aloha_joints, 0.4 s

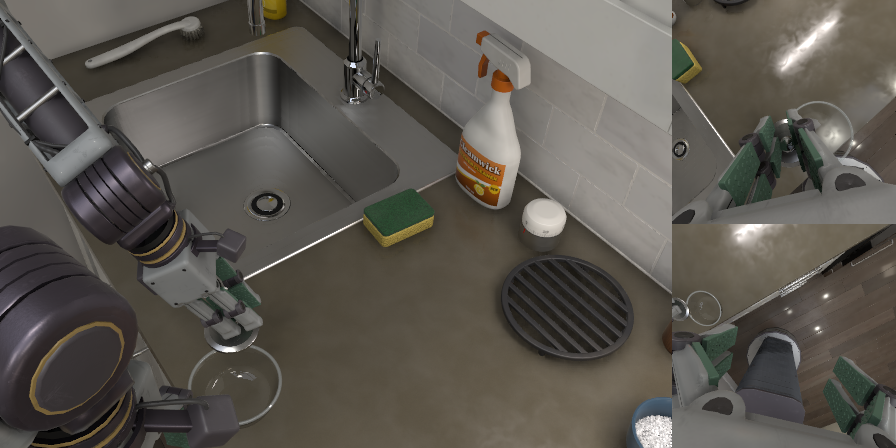R joints 136 11 -105 76 -46 97 -119, 506 41 1228, 0 0 -100, 0 -100 0, 112. L joints 6 130 1 134 101 -56 65, 468 360 1033, 40 13 -91, 32 -95 0, 19. Torso joints 268. Camera 685 -127 1737, -13 67 -73, 98 18 0
[0.107, 2.265, 0.018, 2.341, 1.763, -0.985, 1.139, 0.17, 2.369, 0.197, -1.838, 1.322, -0.799, 1.696, -2.075, 1.00, 0.268]

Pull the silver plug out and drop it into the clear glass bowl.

[-0.062, 2.317, 0.182, 2.349, 1.750, -0.932, 1.232, 0.00, 2.370, 0.196, -1.838, 1.322, -0.798, 1.696, -2.073, 1.00, 0.268]
